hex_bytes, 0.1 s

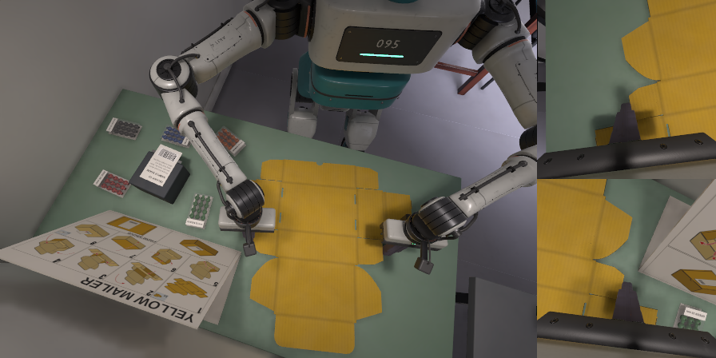R -56 744 93, -3 99 -16, -100 -3 3, 0. L 332 744 57, 0 99 -17, -99 2 15, 0. Base. Camera 1501, 0 94 34, 100 0 0

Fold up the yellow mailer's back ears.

8187C6794810842849FFF81D8387907F88307A2FF2800800800
